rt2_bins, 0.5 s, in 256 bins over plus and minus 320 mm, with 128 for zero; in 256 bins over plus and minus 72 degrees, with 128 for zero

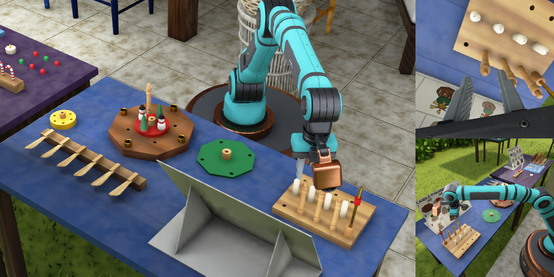R 761 563 169, 0 -1 -100, -59 81 0, 34. Camera 1942 958 1230, -67 -40 -62, -54 84 5

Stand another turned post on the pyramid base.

0 128 128 128 128 128 128 177
